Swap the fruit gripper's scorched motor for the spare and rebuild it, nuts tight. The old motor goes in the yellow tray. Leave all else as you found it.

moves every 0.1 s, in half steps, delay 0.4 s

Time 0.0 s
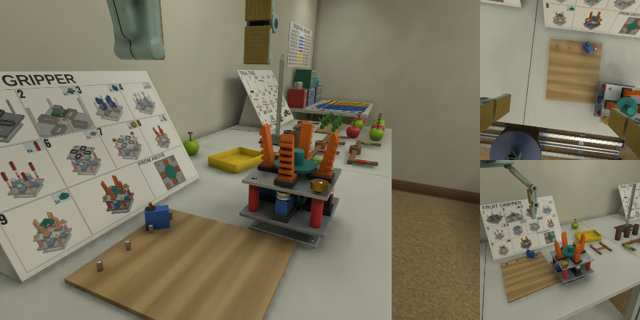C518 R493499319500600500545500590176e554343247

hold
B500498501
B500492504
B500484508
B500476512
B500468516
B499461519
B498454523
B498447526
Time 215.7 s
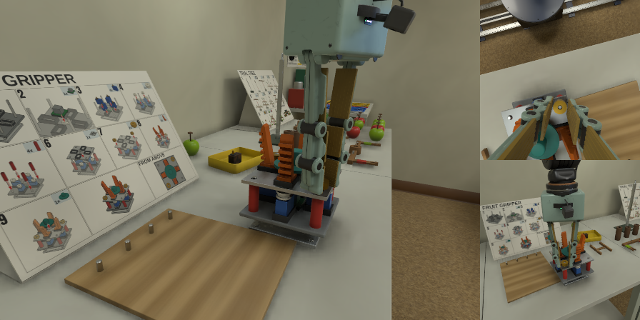C518 R529537348500600500424500435025e579347325

R500500500500586500500
R500500500500586500500
R500500500500588500500
R500500500500588500500
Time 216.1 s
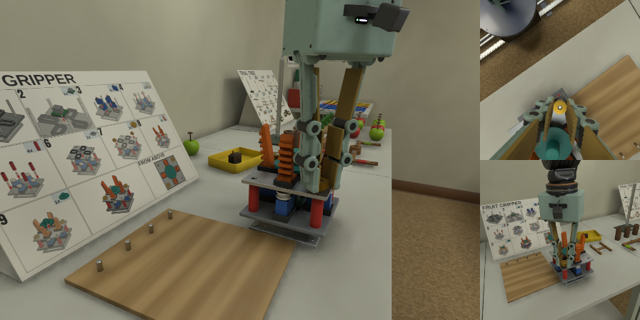C518 R529537348500600500402500478024e579347325

R500500500500586500500
R502500501498586499500
R502500501500586500500
R502500501500586500500
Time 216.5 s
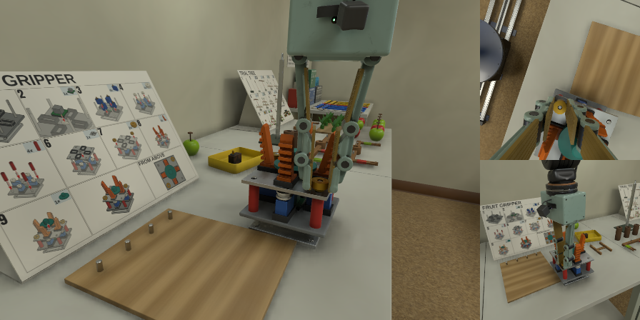C518 R529537348500600500408500540024e578348324

R500500500500586500500
R500500500500586500500
R500500500500586500500
R502500501500586500500
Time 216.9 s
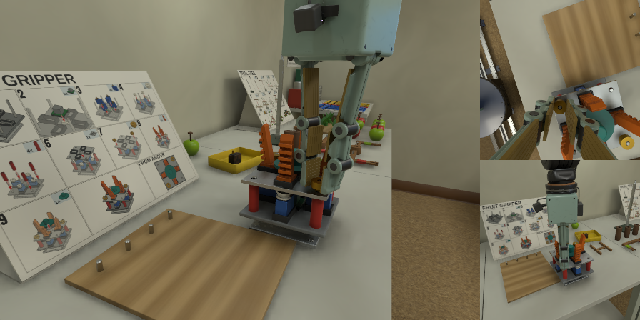C518 R529537348500600500449500586024e579348325

R502500501500586500500
R500500500500586500500
R500500500500586500500
R500500500500586500500
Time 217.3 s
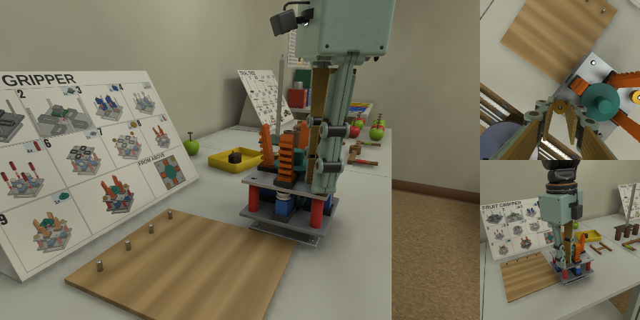C518 R529537348500600500509500600024e578348325

R500500500500586500500
R500500500500586500500
R500500500500586500500
R500500500500586500500
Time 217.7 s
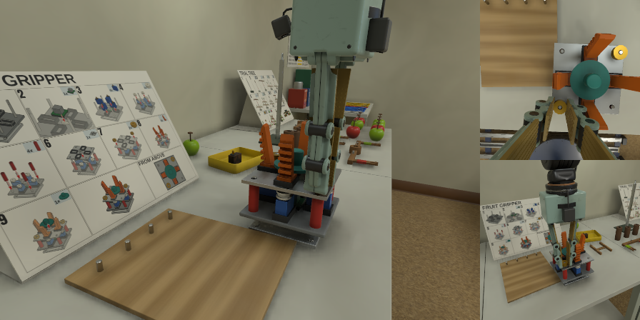C518 R529537348500600500565500576024e578348324

R500500500500586500500
R500500500500586500500
R500500500500586500500
R500500500500586500500
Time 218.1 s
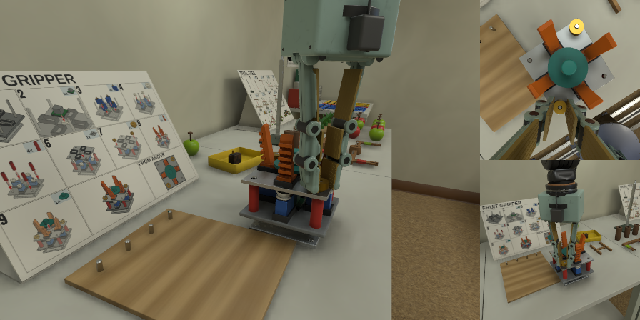C518 R529537348500600500597500523024e578348325

R500500500500586500500
R500500500500586500500
R500500500500586500500
R500500500500586500500
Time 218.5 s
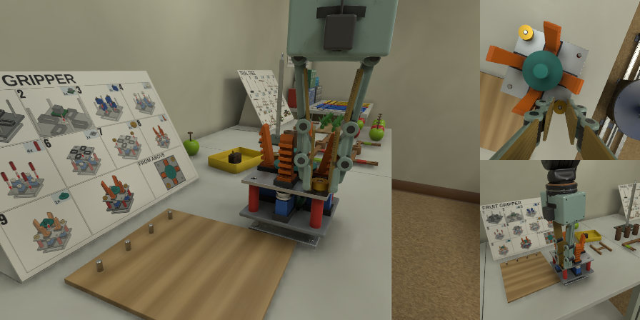C518 R529537348500600500592500462024e578348325

R500500500500586500500
R500500500500586500500
R500500500500580500500
R500500500500552500500
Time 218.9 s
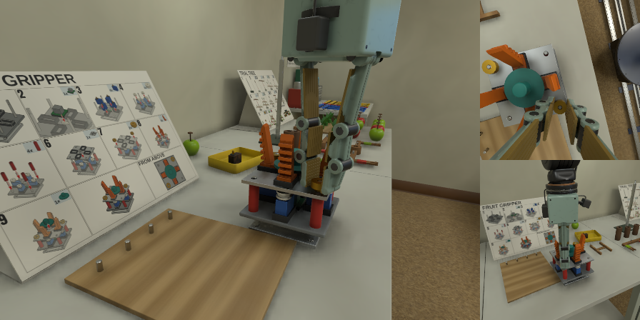C518 R529537348500600500553500415024e578348325

hold
hold
R500500500500500500500
hold
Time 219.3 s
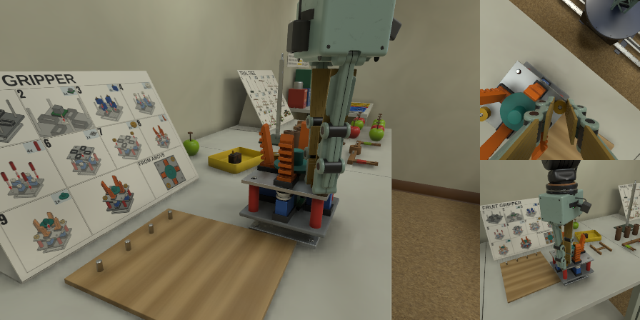C518 R529537348500600500497500400024e578348325

R500500500500500500510
R500500500500496500506
R500500500502486501500
R501500498509450502500
R501500498514416501500
R501498496513406500500
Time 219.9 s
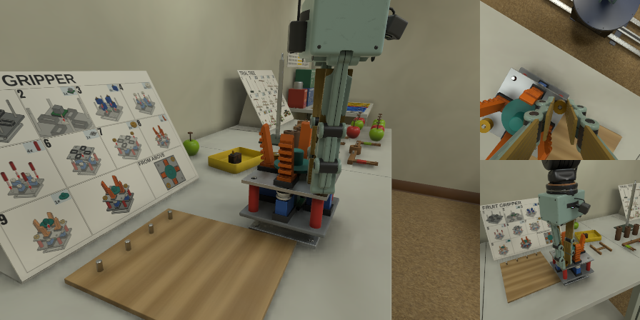C518 R529537348500600500494500400025e578348325

R498500499505412497500
R500500500502414494500
R500502500502416494500
R501500498502414494500
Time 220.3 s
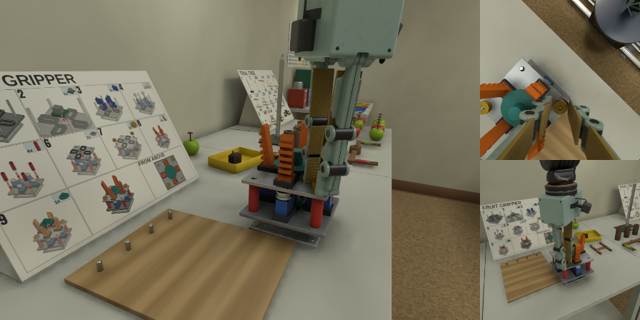C518 R529537348498600505534506406032e578346322

R500500500502414494500
R500500500502414494500
R500500500502416494500
R500500500502416494500
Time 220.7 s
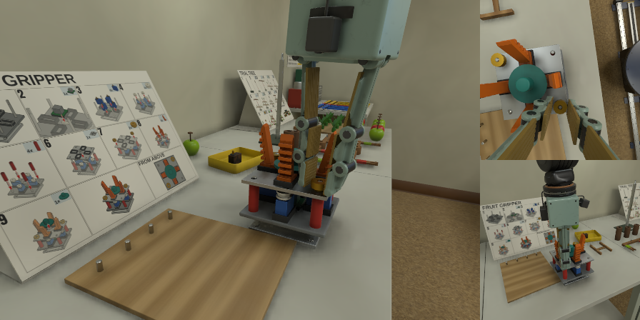C518 R529537348497600506583506444030e578346321

R502500501502414494500
R502500501502414494500
R500500500502414494500
R500500500502414494500
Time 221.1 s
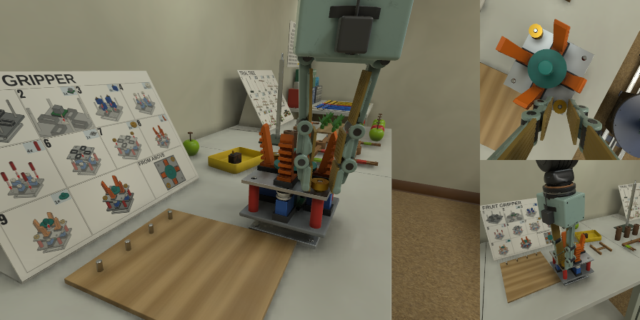C518 R529537348498600507600502503030e578346321

R500500500502414494500
R500500500502414494500
R500500500501414493500
R500500500501414493500
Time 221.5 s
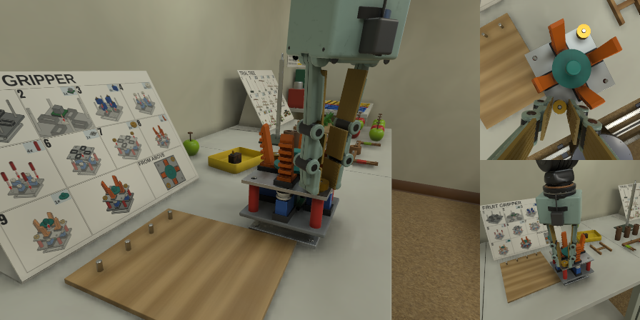C518 R529537348498600507579498561030e578346321

R500500500501416496500
R500500500501416496500
R500500500502414494500
R500500500502414494500
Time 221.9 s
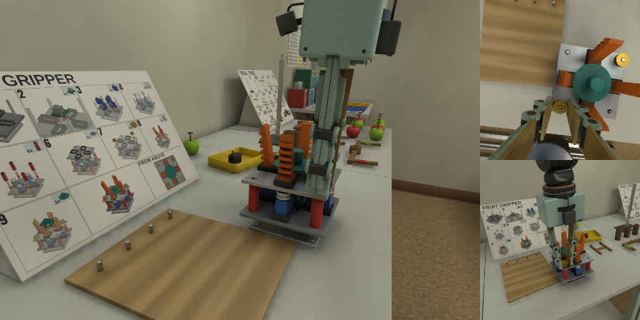C518 R529537348498600507529494596030e578347321

R500500500502414494500
R500498500502414494500
R498500499502416494500
R500500500501418496500
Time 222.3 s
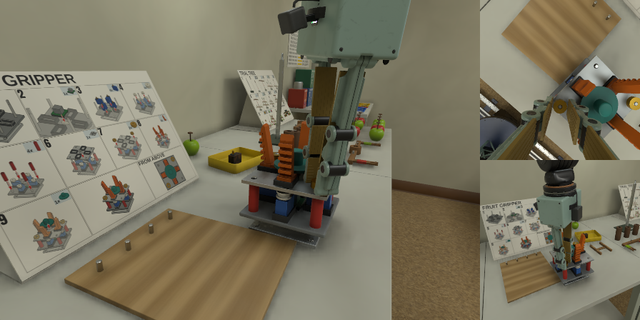C518 R529537348498600506468493594030e578347321

R502500501501418496500
R502500501501418496500
R498500499502418494500
R500500500502418494500
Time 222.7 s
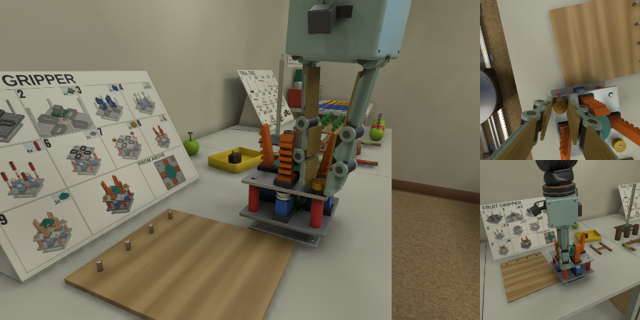C518 R529537348498600507419495558030e578346321

R500500500502418494500
R500500500498424496500
R499500502495436496500
R499500502493446497500
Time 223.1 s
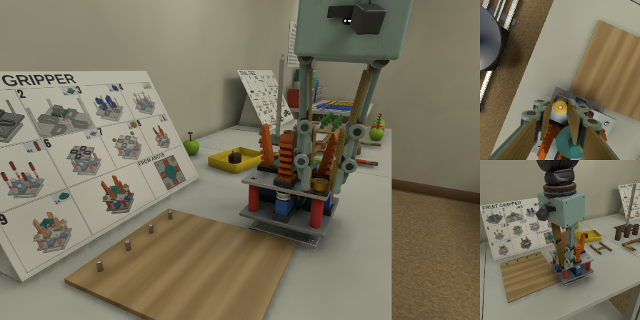C518 R529537348498600507400498503030e578346321

R499500502491448495500
R499500502493460497500
R499502502496480499500
hold
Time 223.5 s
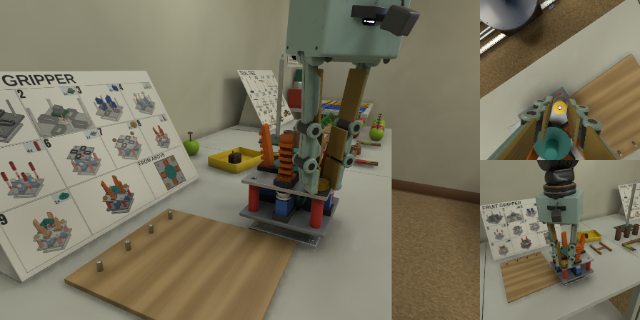C518 R529537348498600504412501453030e579347323

R500500500500500500500
hold
hold
R500500500500504500470
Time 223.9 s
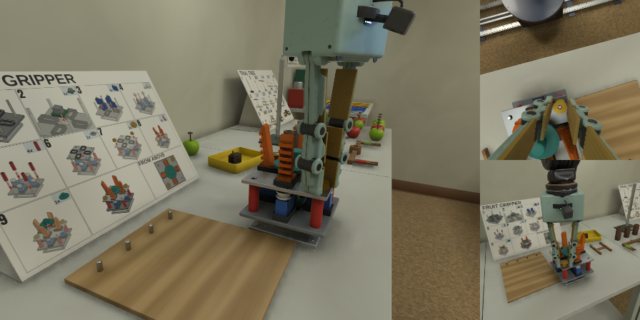C518 R529537348500600500425500434030e578348325

R500500500500514500500
R500500500500542500500
R500500500500568500500
R500500500500584500500
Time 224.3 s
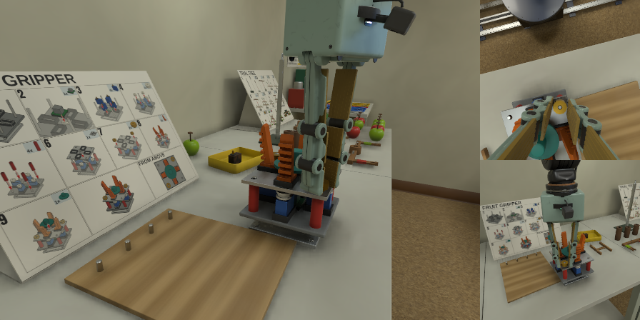C518 R529537348500600500425500434030e578348325

R500500500500586500500
R500500500500586500500
R500500500500586500500
R500500500500586500500
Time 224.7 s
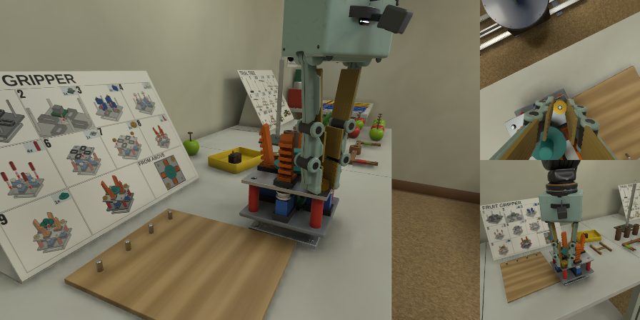C518 R529537348500600500407500463024e578348325

R500500500500586500500
R500500500500586500500
R500500500500586500500
R500500500500586500500
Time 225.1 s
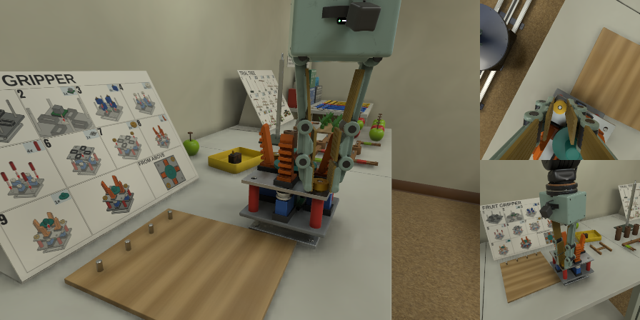C518 R529537348500600500403500525024e578348325

R500500500500584500500
R500500500500584500500
R500500500500584500500
R500500500500584500500
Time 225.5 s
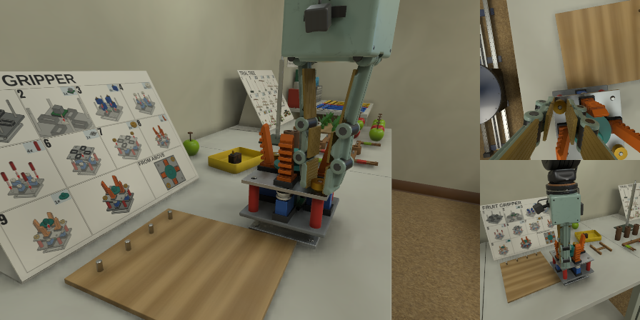C518 R529537348500600500436500577024e578348325

R500500500500584500500
R500500500500584500500
R500500500500584500500
R500500500500584500500
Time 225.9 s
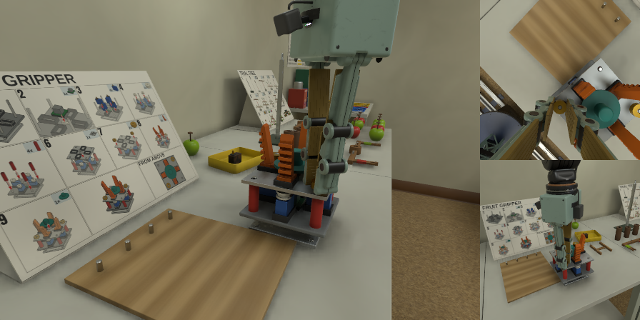C518 R529537348500600500492500600024e578348325

R500500500500586500500
R500500500500586500500
R500500500500586500500
R500500500500586500500
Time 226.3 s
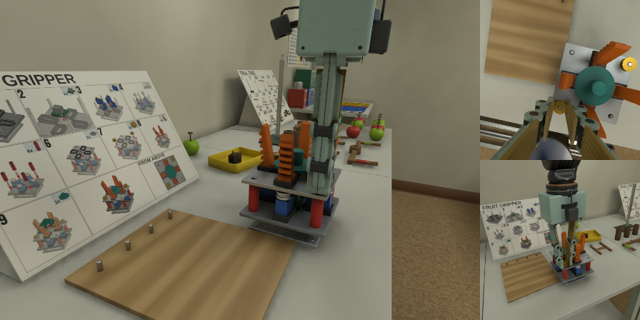C518 R529537348500600500550500587024e578348325

R500500500500586500500
R500500500500586500500
R500500500500586500500
R500500500500586500500
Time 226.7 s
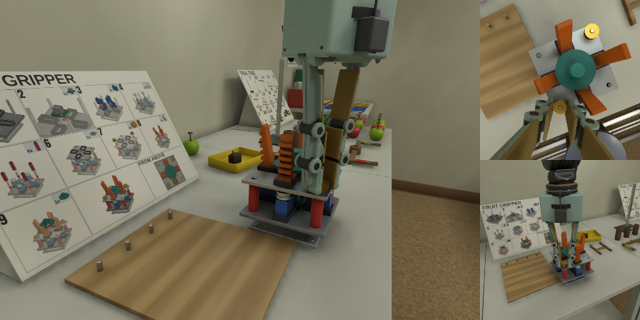C518 R529537348500600500591500541024e578348325

R500500500500586500500
R500500500500586500500
R500500500500586500500
R500500500500586500500
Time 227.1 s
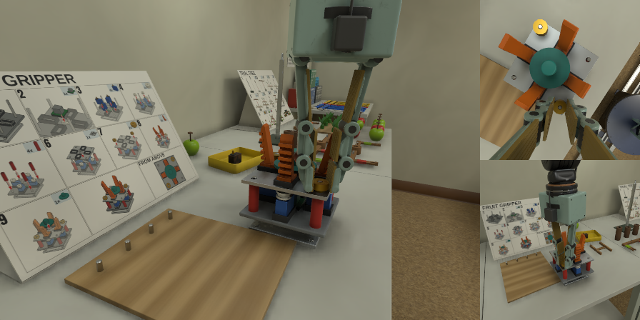C518 R529537348500600500598500480024e578348325

R500500500500586500500
R500500500500586500500
R500500500500586500500
R500500500500584500500
